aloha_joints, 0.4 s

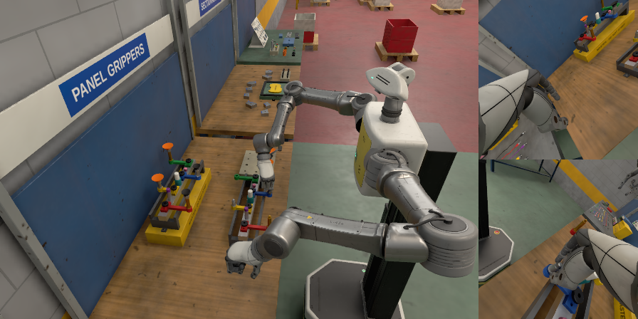R joints 72 53 -86 119 97 -42 -35, 495 -54 124, 0 0 -100, -28 96 0, 13, tips 15 30 134, 17 71 136, 7 48 71, -11 45 64. L joints 94 117 -102 121 95 -41 11, 502 551 333, 0 0 -100, -98 20 0, 26, tips 14 -21 134, 16 -80 136, 7 -47 80, -11 -44 71. Torso joints 842. Base. Camera 372 1093 1134, 18 -79 -58, -98 -19 -5
[1.649, 2.045, -1.787, 2.111, 1.657, -0.715, 0.185, 0.25, 0.014, -0.021, 0.134, 0.016, -0.080, 0.136, 0.007, -0.047, 0.080, -0.011, -0.044, 0.071, 1.253, 0.916, -1.492, 2.077, 1.694, -0.732, -0.612, 0.13, 0.015, 0.030, 0.134, 0.017, 0.071, 0.136, 0.007, 0.048, 0.071, -0.011, 0.045, 0.064, 0.842, 0.000, 0.000, 0.000]

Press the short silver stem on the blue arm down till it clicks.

[1.649, 2.045, -1.787, 2.111, 1.657, -0.715, 0.184, 0.25, 0.014, -0.021, 0.134, 0.016, -0.080, 0.136, 0.007, -0.047, 0.080, -0.011, -0.044, 0.071, 1.275, 0.928, -1.475, 2.090, 1.724, -0.756, -0.601, 0.10, 0.016, 0.033, 0.134, 0.016, 0.068, 0.136, 0.007, 0.047, 0.080, -0.011, 0.043, 0.071, 0.842, 0.000, 0.000, 0.000]
